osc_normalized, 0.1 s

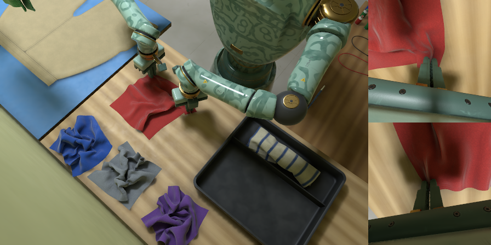R 457 -178 14, 1 2 -100, 100 -1 1, 5. L 476 23 14, 0 1 -100, -84 55 1, 2. Base. Camera 856 305 933, -32 -26 -91, -65 76 1

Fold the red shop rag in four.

[0.000, 0.000, 0.000, 0.000, 0.000, 0.000, 1.00, 0.000, 0.001, 0.006, 0.000, 0.000, 0.000, 1.00, 0.000, 0.000, 0.000]
